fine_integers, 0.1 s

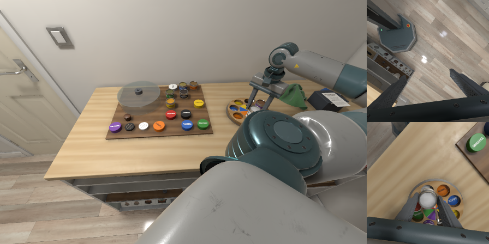R 147 -660 102, 0 0 -100, 99 -16 0, 54. L 378 423 273, 0 0 -100, 0 100 0, 128. Base. Head -51 49. Camera 100 -61 573, 42 -51 -75, -77 -64 0
14726,-65990,10238,-23950,-20313,-23,5446,37788,42279,27267,18,-31403,10,12800,0,0,0,-8815,8483

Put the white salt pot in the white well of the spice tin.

14581,-66013,10140,-23935,-20292,9,4466,37850,42257,27248,18,-31408,13,12800,2,-2,-4,-8809,8482
